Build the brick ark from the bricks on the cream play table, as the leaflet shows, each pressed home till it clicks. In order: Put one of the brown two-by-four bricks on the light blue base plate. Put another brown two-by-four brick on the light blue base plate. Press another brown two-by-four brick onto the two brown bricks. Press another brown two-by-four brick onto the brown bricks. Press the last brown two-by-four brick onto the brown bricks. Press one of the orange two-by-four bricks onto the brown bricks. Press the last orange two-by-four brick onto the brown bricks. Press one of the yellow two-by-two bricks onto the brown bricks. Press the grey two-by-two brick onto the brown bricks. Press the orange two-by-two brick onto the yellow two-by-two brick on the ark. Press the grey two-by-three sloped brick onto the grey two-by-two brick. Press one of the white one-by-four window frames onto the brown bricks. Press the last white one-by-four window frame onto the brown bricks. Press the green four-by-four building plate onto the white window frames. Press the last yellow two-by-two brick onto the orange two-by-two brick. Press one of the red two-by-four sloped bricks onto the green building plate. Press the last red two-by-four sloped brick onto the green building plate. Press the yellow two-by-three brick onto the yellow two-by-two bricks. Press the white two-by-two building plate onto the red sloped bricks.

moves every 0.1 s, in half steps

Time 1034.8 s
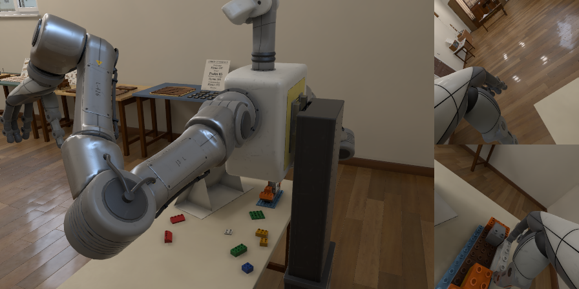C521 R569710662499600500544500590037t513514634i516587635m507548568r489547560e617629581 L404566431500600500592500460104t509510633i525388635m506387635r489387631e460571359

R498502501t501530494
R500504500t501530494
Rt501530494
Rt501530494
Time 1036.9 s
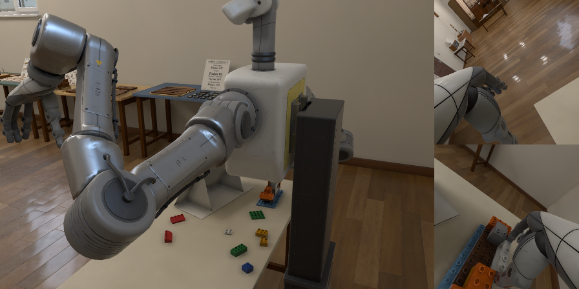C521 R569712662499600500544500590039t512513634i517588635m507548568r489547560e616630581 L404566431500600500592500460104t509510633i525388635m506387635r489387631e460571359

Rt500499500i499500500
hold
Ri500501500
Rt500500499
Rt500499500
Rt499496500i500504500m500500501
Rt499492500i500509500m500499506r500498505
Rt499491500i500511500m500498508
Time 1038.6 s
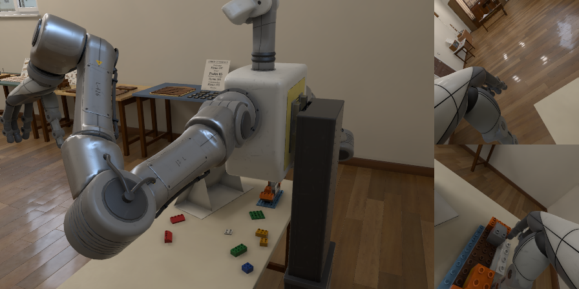C521 R569710663499600500544500590059t510500634i516603636m507547580r489544572e617629581 L404566431500600500592500460104t509510633i525388635m506387635r489387631e460571359

R515450514500494500500
R533440529500486500500
R551452546498480501500
R563478557498476501500
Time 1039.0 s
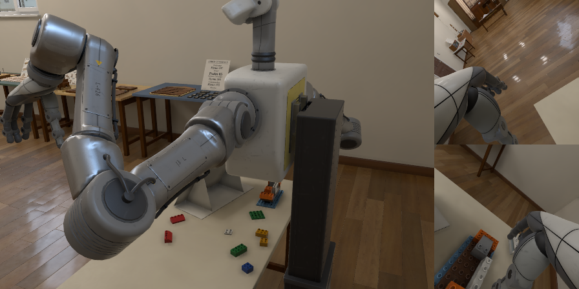C521 R576700670499600500534500594059t510500634i516603636m507547580r489544572e624619585 L404566431500600500592500460104t509510633i525388635m506387635r489387631e460571359

R570500563500472500500e525446532
R570512565502472499500e515454533
R570522563502472499500
R569532561500472500500
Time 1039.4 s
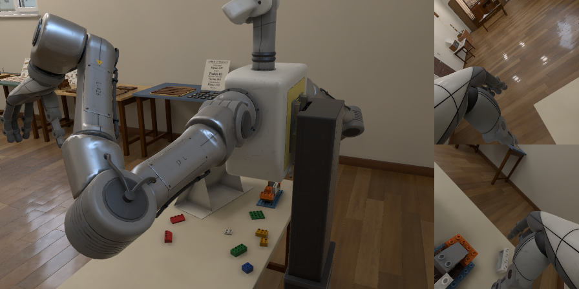C521 R591704684500600499514501599059t510500634i516603636m507547580r489544572e627609592 L404566431500600500592500460104t509510633i525388635m506387635r489387631e460571359

R560542554501476502500
R548548543503482501500
R530546528502488499500
R515540512
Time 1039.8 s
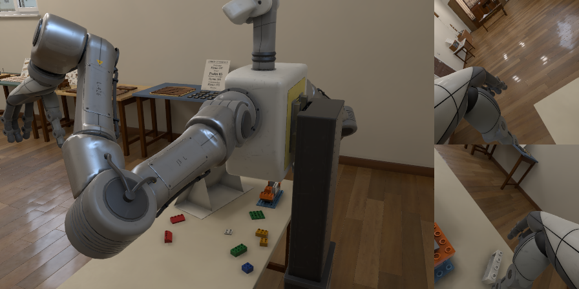C521 R600713692500600499501501600059t510500634i516603636m507547580r489544572e622611599 L405566431500600500592500460104t509510633i525388635m506387635r489387631e460571359

R505528503502498499500
R502512499
hold
hold
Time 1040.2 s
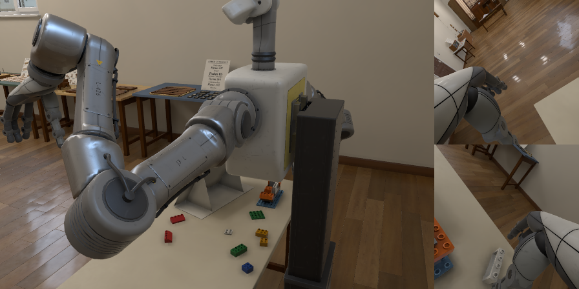C521 R600716692500600500501500600059t510500634i516603636m507547580r489544572e620614599 L404566431500600500592500460104t509510633i525388635m506387635r489387631e460571359

hold
R499504496t501504500i500497500
R499510492500498500500t501508500i500494500
R500524494t502510500i500491500
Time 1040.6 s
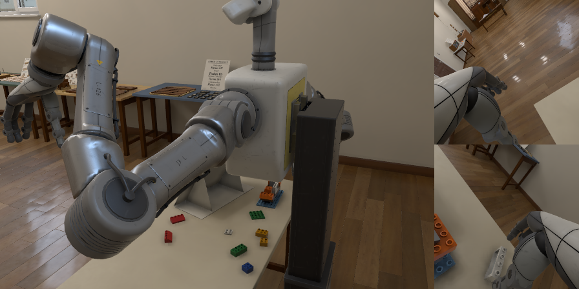C521 R600718691500600500500500600051t511505634i517598636m507547580r489544572e620615598 L404566431500600500592500460104t509510633i525388635m506387635r489387631e460571359

R499534498t502510501i500490500
R502528499t502510501i500490500
R502516499t501504500i500495500
Rt500498500i500499500
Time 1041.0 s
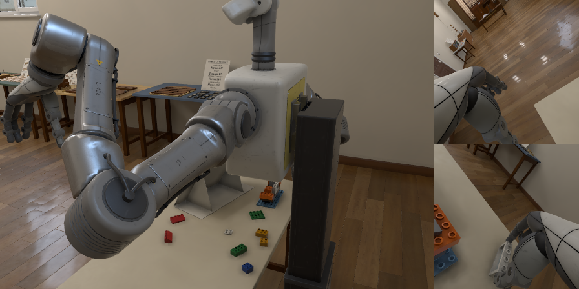C521 R600723691500600500500500600039t512513634i516590636m507547580r489544572e616620598 L404566431500600500592500460104t509510633i525388635m506387635r489387631e460571359

Rt500511499i501487499m500500499r500500498
R499500498t501526496i502473496m500500497r500500497
Rt503536492i503466492m500500496r500500497
Rt502535492r500500497
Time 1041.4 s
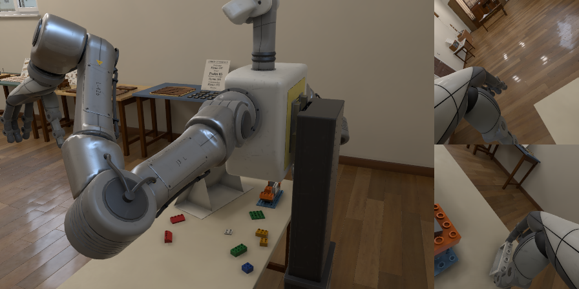C521 R600723691500600500500500600037t513514634i516587635m507547576r489544568e616620598 L404566431500600500592500460104t509510633i525388635m506387635r489387631e460571359

Rt503537491i504464491m500500497r500500497
Rt503536491m500500497r500500497
R500496500t503536491m500500497r500500497
R499476498t503535491i503465491m500500497r500501497
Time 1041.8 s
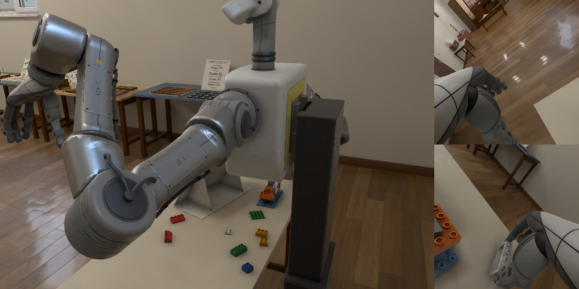C521 R599722691500600500500500600036t513515634i518588636m507547573r489544564e616620598 L404566431500600500592500460104t509510633i525388635m506387635r489387631e460571359

R499452498t502534492i502466492m500500497r500501497
R495428491500504500500t503532493i502467493m500500497r500501497
R486414484500510500500t502531493i501469493m500501497r500501498e551434494
R470414472498514501500t502529494i502470494e545440489
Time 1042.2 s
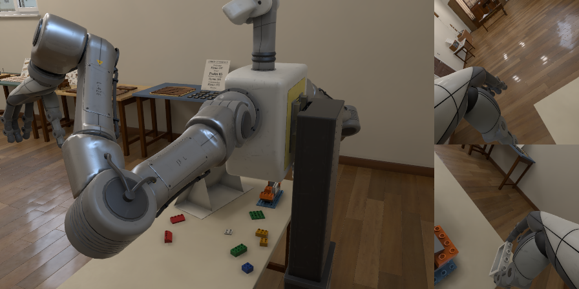C521 R597707689501600500505500600037t513514634i516587635m507547569r489545561e625610596 L405566431500600500592500460104t509510633i525388635m506387635r489387631e460571359

R452426463499518503500t502528495i502472495m500501499r500502499e532462483
R435446456500520500500t502527495i503473495m500501499
R423466454500520500500t502527495
R415480453498520501500t502526495i503474495
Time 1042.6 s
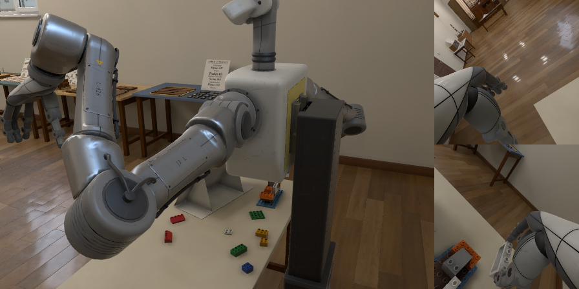C521 R583696679500600501520499598038t513514634i516588635m507549568r489547560e629607592 L404566431500600500592500460104t509510633i525388635m506387635r489387631e460571359

R413490453498520501500t502528495i503472495e477538499
R410494456498520501500t502530494i503470494
R411496460498522501500t502531493i502469493
R415500467498524501500t502532493i502468493
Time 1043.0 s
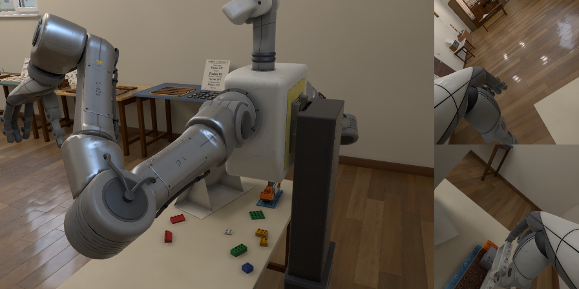C521 R565695670499600500535500594037t513514634i517587635m507549568r489547560e623617591 L404566431500600500592500460104t509510633i525388635m506387635r489387631e460571359

R429508475499522498500t502532493
R453518486499514498500t502532493i503469493e458540512
R477526495498508501500t502531494e475522506
R493520498t502531494
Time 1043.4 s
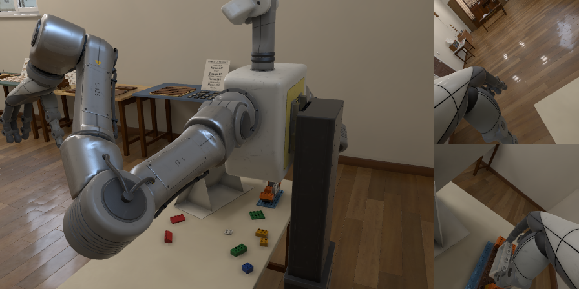C521 R556699668500600500544500590038t513514634i516587635m507549568r489547560e614626593 L404566431500600500592500460104t509510633i525388635m506387635r489387631e460571359

Rt502531494i503470494
Rt502530494
R502498499t502530494
Rt502530494
Rt502530494
Rt502530494i502471494
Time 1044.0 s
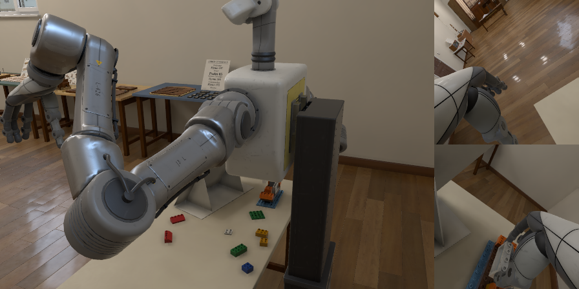C521 R556699668500600500544500590038t513514634i517587635m507549568r489547560e613626593 L404566431500600500592500460104t509510633i525388635m506387635r489387631e460571359

R503498501t502530494
Rt502530494
Rt502530494
Rt502530494
Rt501529494
R503502497t501529494
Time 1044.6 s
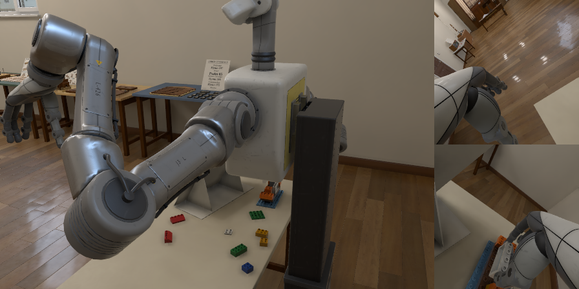C521 R556699668500600500544500590038t513514634i516587635m507549568r489547560e613626593 L404566431500600500592500460104t509510633i525388635m506387635r489387631e460571359

R503504495502498499500t501529494
R503514495t501529494
R503530497t501529494
R502540499t501529494
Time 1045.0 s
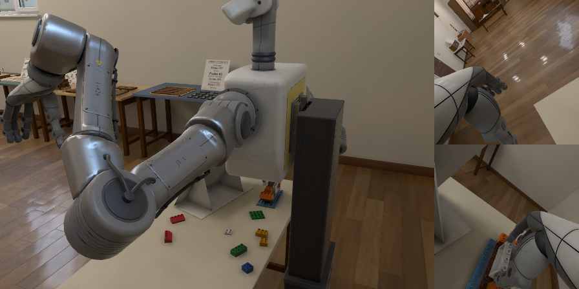C521 R556703667500600500543500590038t513514634i516587635m507549568r489547560e613628591 L404566431500600500592500460104t509510633i525388635m506387635r489387631e460571359

R502544499t501529494
R502538499t501529494i503472494
R502522499t501529494
R504510499t501529494
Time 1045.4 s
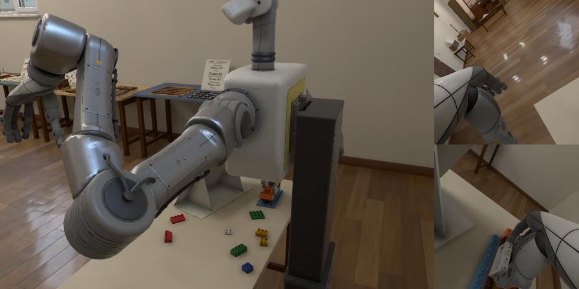C521 R556710667500600500543500590038t513514634i516587635m507549568r489547560e610631590 L404566431500600500592500460104t509510633i525388635m506387635r489387631e460571359

R506504498t501529495
R506502498t501529495
R504504499t501529495
Rt501530494
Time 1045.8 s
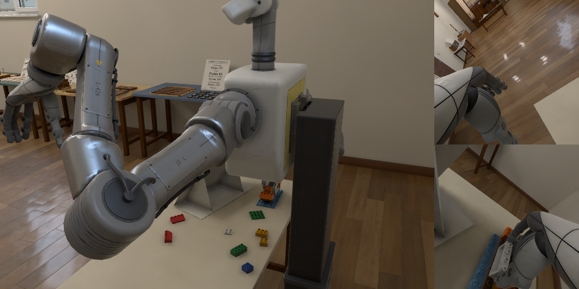C521 R557711667500600501543499590038t513514634i516587635m507549568r489547560e610631590 L404566431500600500592500460104t509510633i525388635m506387635r489387631e460571359

Rt501531493i503471494
Rt501533493i503470494
Rt501534493i503468493
Rt501534493
R500500500t501534493
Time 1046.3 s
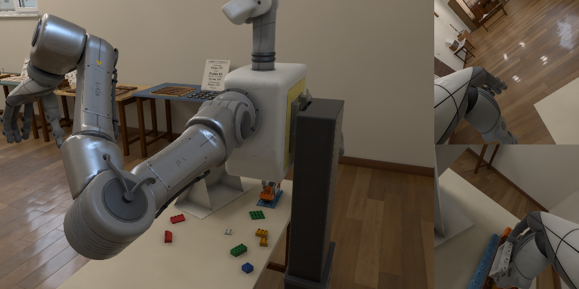C521 R557711667500600501543499590038t513514634i517587635m507549568r489547560e610631590 L404566431500600500592500460104t509510633i525388635m506387635r489387631e460571359

R500498500t501534493e502496506
R500498500t501533493i503469493
R500502500t501533493
R500506500t501533493
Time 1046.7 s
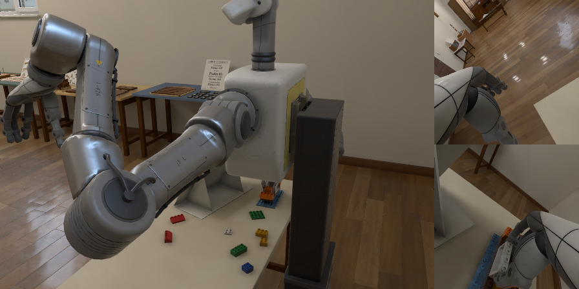C521 R557711667500600501543499590038t513514634i517587635m507549568r489547560e610631590 L404566431500600500592500460104t509510633i525388635m506387635r489387631e460571359

R502510499t501533493
R502514499t501533493
R502518499t501532493
R504518499t501532493
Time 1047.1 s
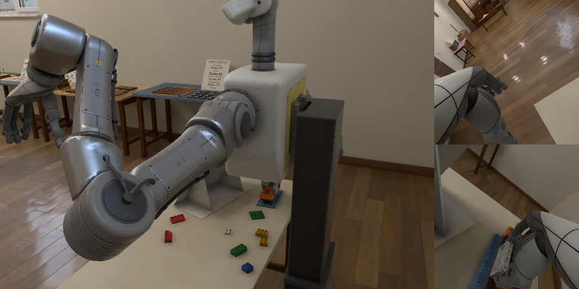C521 R556712667500600501543499590038t513514634i517587635m507549568r489547560e609632590 L404566430500600500592500460104t509510633i525388635m506387635r489387631e460571359

Rt501531494i503470494
R504510499t501531494
R504504499t501531494
R502500499t501531494
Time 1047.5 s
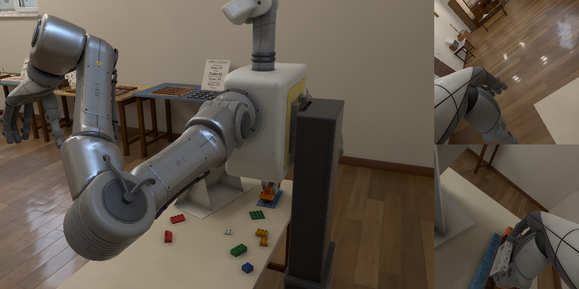C521 R557712667500600501543499590038t513514634i517587635m507549568r489547560e609632590 L404566431500600500592500460104t509510633i525388635m506387635r489387631e460571359

Rt501532494
Rt501532493i502469493
Rt501532493
Rt501533493
Rt501532493
R504506499t501532493
R504510499t501532494
R504516499t501531494i503470494
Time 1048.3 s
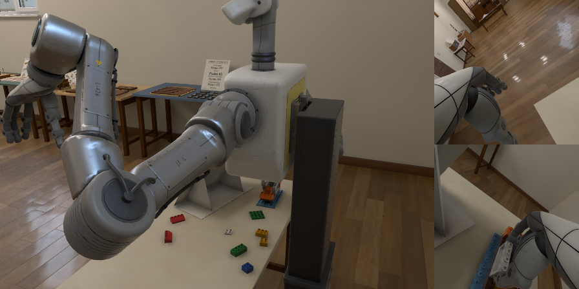C521 R557712667500600501543499590038t513514634i517587635m507549568r489547560e609632590 L404566431500600500592500460104t509510633i525388635m506387635r489387631e460571359

R502520499t501531494
Rt501531494
R504514499t502531494
R504504499t503532493i503468493
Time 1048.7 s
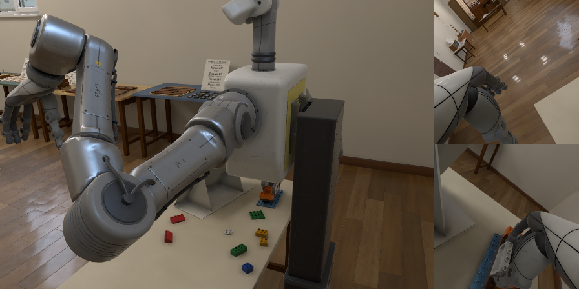C521 R557712667500600501543499590038t513514634i517587635m507549568r489547560e609632590 L404566430500600500592500460104t509510633i525388635m506387635r489387631e460571359

R502500499t503533493
Rt502533493i502467492
R502502499t502533493
Rt503533493i503468493
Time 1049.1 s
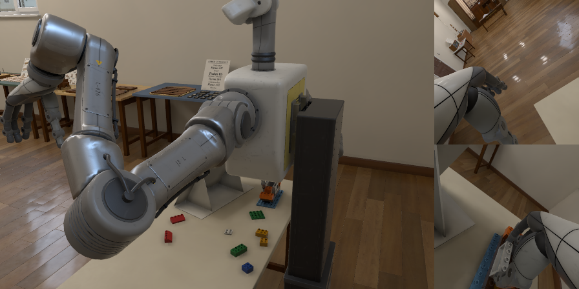C521 R557712667500600501543499590038t513514634i516587635m507549568r489547560e609632590 L404566431500600500592500460104t509510633i525388635m506387635r489387631e460571359

Rt502532493i503469493
Rt501517498i501484498
Rt500499500i499500500
hold
Ri500501500
Rt500499500
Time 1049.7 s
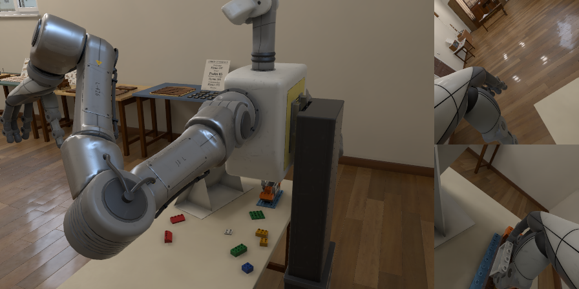C521 R557712667500600501543500590041t512512634i516589635m507549568r489547560e609632590 L404566431500600500592500460104t509510633i525388635m506387635r489387631e460571359

hold
Rt499496500i500504500m500500501r500500501
Rt499493500i500508500m500499506r500498505
Rt499495500m500498508r500499505
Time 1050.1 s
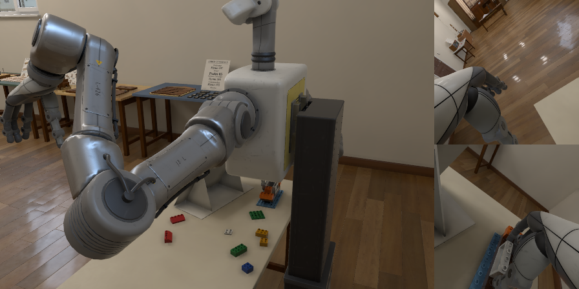C521 R557712667500600500543500590049t511506634i516596635m507548572r489546563e609632590 L404566431500600500592500460104t509510633i525388635m506387635r489387631e460571359

Ri500503500m500498508r500499506
Rm500500506r500499505
Rr500498504
Rm500501502r500498503
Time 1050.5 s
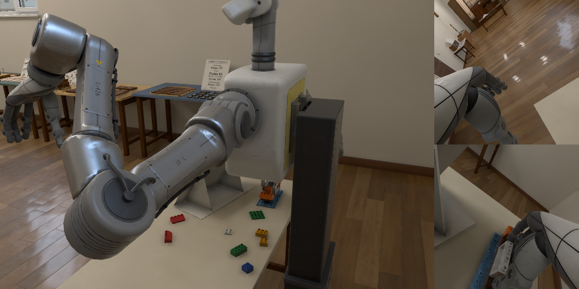C521 R557712667500600500543500590051t511505634i516597635m507547579r489544570e609632590 L404566431500600500592500460104t509510633i525388635m506387635r489387631e460571359

Rr500499502
R502492499m500500501
R502482499e508490506
R502466499e515482508
R502448499e520478508
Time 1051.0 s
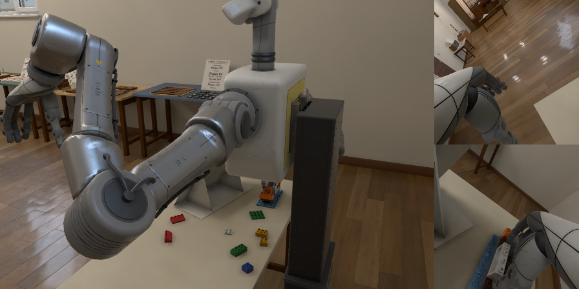C521 R557710667500600501543499590051t511505634i516597635m507547580r489543571e611630590 L404566431500600500592500460104t509510633i525388635m506387635r489387631e460571359

R501452502e517482507
R503476501e508490504
Re501498502
hold
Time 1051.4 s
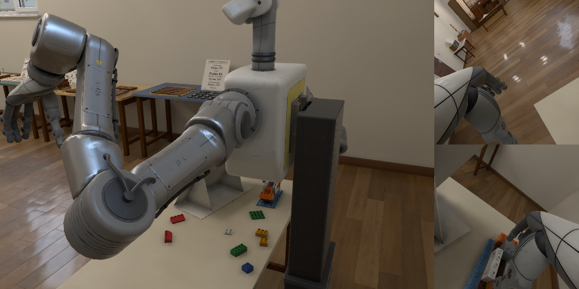C521 R557702667500600501543499590051t511505634i516597635m507547580r489543571e613627591 L404566431500600500592500460104t509510633i525388635m506387635r489387631e460571359

R500500500
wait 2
Rt500498500i500502500
Rt499494501i500507501
Rt498489500i500512500
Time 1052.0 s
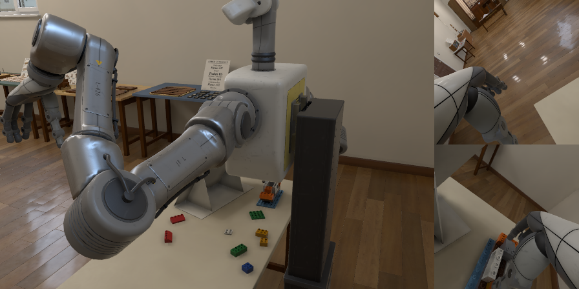C521 R557702667500600501543500590058t510501634i516603636m507547580r489543571e613628591 L404566431500600500592500460104t509510633i525388635m506387635r489387631e460571359

Rt498488499i500511499
hold
Rt499496499
hold
hold
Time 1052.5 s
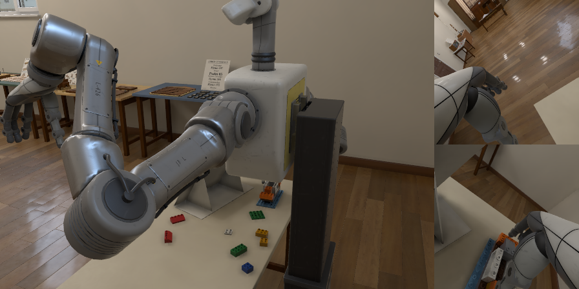C521 R557702667500600501543500590072t509490633i516610635m507547580r489543571e613628591 L404566431500600500592500460104t509510633i525388635m506387635r489387631e460571359

R496486482500494500500t500504500i500499500
R491474461500488500500t501508501i500496501
R480476435500480500500t501510501i500493500e530482475
R470484417500472500500t502510500i500494499e530484471
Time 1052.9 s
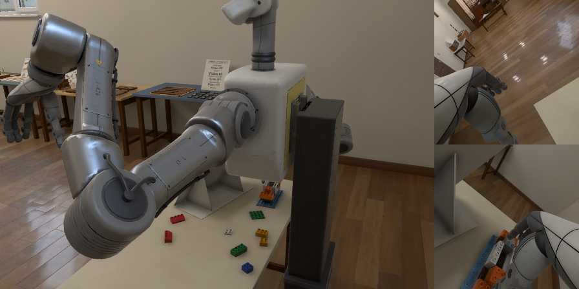C521 R553698657500600501533499594059t510500634i516601637m507547580r489543571e617625588 L404566431500600500592500460104t509510633i525388635m506387635r489387631e460571359

R460496410500472500500t502510499i500494498e522494470
R453508410498474501500t502510496i500494499e509506470
R450522413498474501500t502510493i500492496e499514471
R453534416498474501500t501505495i500493495e495516472
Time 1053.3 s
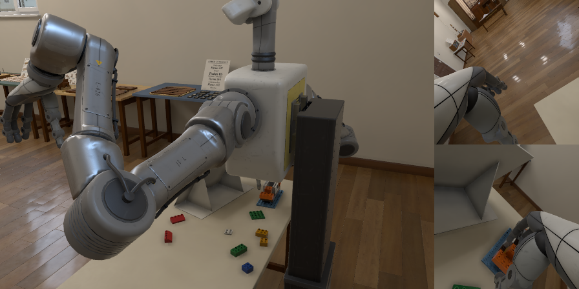C521 R543701638501600501513499599039t513514628i516591633m507547580r489543571e619626582 L404566431500600500592500460104t509510633i525388635m506387635r489387631e460571359

R463548422499472503500t501504495i500495495e497514473
R479558429499472503500i500496495e502508474
R497566446498474501500t500503500i500497500
R510568465498480501500t500509500i501491500m500500498r500500498
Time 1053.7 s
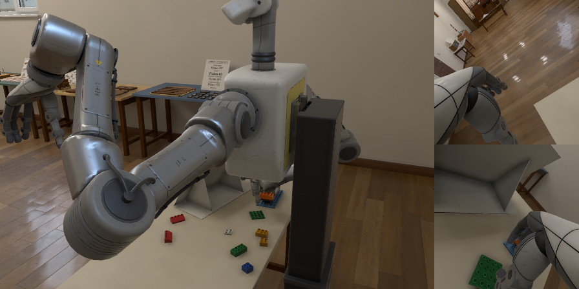C521 R540713625501600501494499600033t514517626i516586629m507547580r489543571e619629576 L404566431500600500592500460104t509510633i525388635m506387635r489387631e460571359

R513558481499488503500t500500499i500500499m499500500r500500501
R508540493499494503500t499503500i500495498m500500499r500500499
R506522500t500508500i501491497m500500497r500500497
R503508501t500497500i500503499m500500501r500500501
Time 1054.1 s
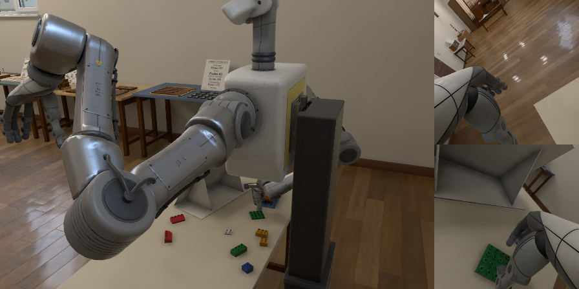C521 R541721623500600500490500600022t515524626i517577626m507547577r489543569e618630574 L404566431500600500592500460104t509510633i525388635m506387635r489387631e460571359

Rt499494499r500500502
hold
hold
R501504497
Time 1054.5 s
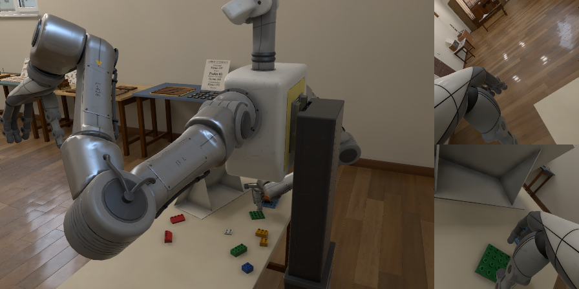C521 R541720623500600500490500600034t514516625i517586627m506547580r489543571e618630574 L404566431500600500592500460104t509510633i525388635m506387635r489387631e460571359

R501510496
R501520496e492506503
R502530499
R503534501
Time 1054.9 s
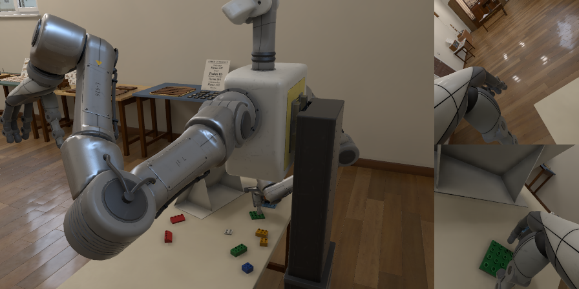C521 R541726623500600500490500600034t514516625i517586627m506547580r489543571e617632574 L404566431500600500592500460104t509510633i525388635m506387635r489387631e460571359

R502534499
R502524499
R503512501
R501504502
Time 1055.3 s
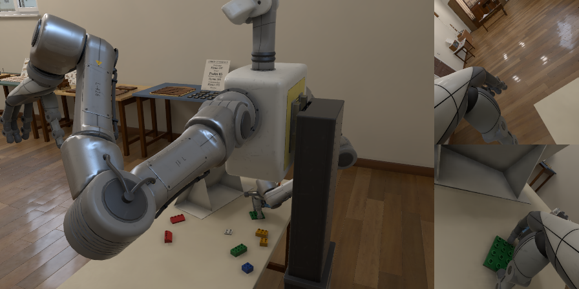C521 R541730623500600500490500600034t514516625i517586627m506547580r489543571e615634572 L404566431500600500592500460104t509510633i525388635m506387635r489387631e460571359

hold
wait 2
Rt501504497i500496497
Rt501505497i500495497
Rt500501500i500499500
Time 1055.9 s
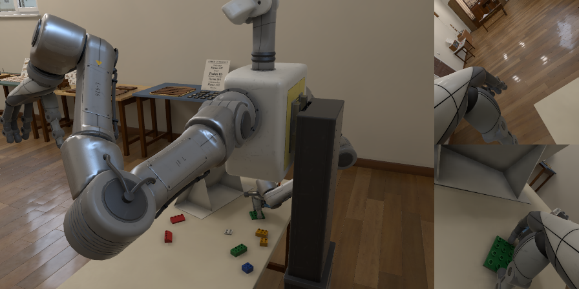C521 R541730623500600500490500600030t514519623i516583624m506547580r489543571e615634572 L404566431500600500592500460104t509510633i525388635m506387635r489387631e460571359

Rt500503501i500497501m500500499r500500499
Rt500505500i501495500m500500496r500500497
Rt500505499r500500497
Rt500504499m500500497r500500497
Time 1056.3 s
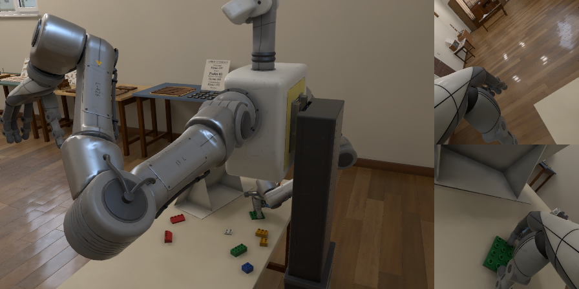C521 R541730623500600500490500600027t515520623i517581625m506547577r489543569e615634572 L404566431500600500592500460104t509510633i525388635m506387635r489387631e460571359

Rt500504499i500497499m500500497r500500497
Rt500504499m500500497r500500497
Rt500504499m500500497r500500497
Rt500504499m500500497r500501497
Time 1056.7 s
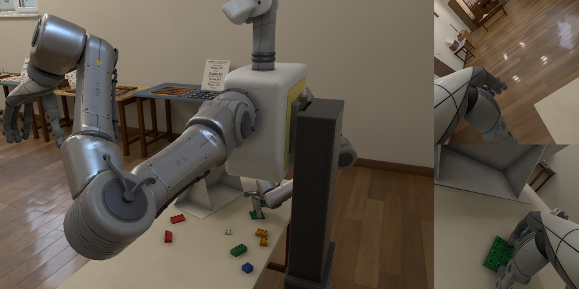C521 R541730623500600500490500600027t515520623i516581625m506547573r489544565e615634572 L404566431500600500592500460104t509510633i525388635m506387635r489387631e460571359

hold
Rt500504499i501496499m501500497r500501497
hold
Rt500504499m500501497r500501498
